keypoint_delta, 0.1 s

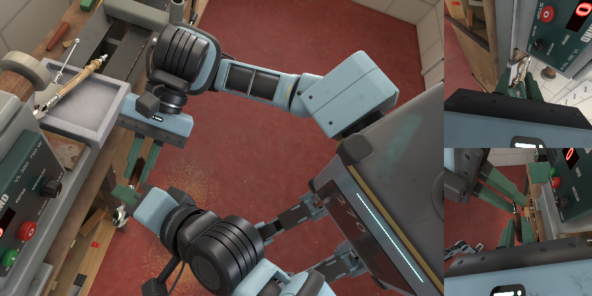R -40 490 199, -25 69 -68, -97 -17 18, 15. L -47 490 153, -64 60 48, -58 -79 22, 30. Camera 798, 19 87 46, 98 -22 0

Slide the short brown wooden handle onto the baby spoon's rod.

R500500500486497503515502497 L511490492
